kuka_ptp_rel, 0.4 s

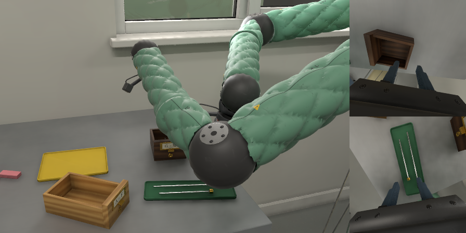R joints 77 -21 -101 89 64 -80 78, 444 494 75, 19 13 -97, 59 -81 0, 46. L joints 45 52 -48 104 81 -101 86, 713 336 98, -19 -18 -97, 70 -72 0, 45. Torso joints 768. Camera 143 1114 517, 51 -76 -40, -83 -56 1

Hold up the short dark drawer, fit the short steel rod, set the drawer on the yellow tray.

R: PTP_REL {A1 -0.47, A2 -0.06, A3 -0.44, A4 -0.33, A5 -0.40, A6 0.31, A7 -0.05}
L: PTP_REL {A1 -0.38, A2 -0.13, A3 -0.16, A4 -0.20, A5 -0.37, A6 0.43, A7 -0.19}
